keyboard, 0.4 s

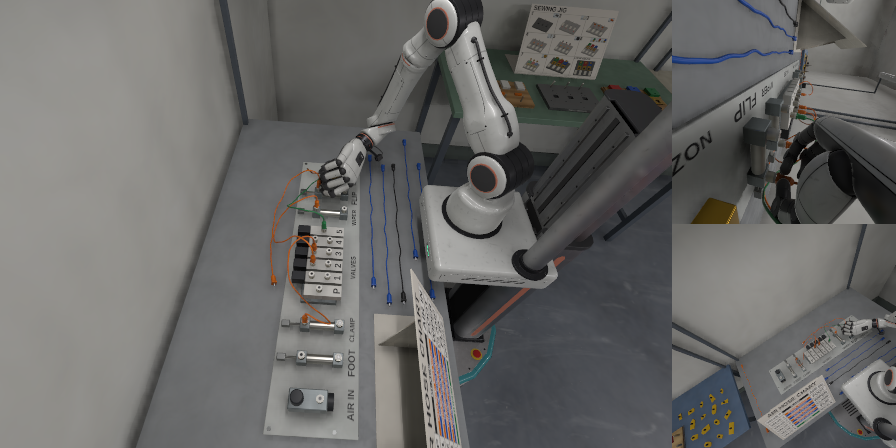R -12 839 783, -86 50 -8, 5 -8 -100, 0, tips 24 52 154, 28 81 156, 9 62 98, -14 59 85, -30 57 77. Base. Camera 903, 5 80 59, 100 -6 0

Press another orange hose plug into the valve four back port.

> d24 r23 w3 z11 thumb 0 -3 0 index -2 1 1 middle -1 1 1 ring 0 -1 2
